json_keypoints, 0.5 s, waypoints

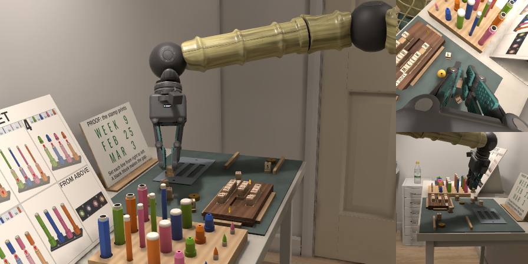R 707 245 881, -39 22 -89, 50 87 0, 14. Camera -220 688 1236, 84 -47 -27, -49 -87 -3
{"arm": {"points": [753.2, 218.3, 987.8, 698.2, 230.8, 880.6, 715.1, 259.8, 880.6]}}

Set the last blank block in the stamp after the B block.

{"arm": {"points": [646.6, 126.0, 988.5, 597.4, 154.8, 881.7, 620.5, 176.6, 881.7]}}
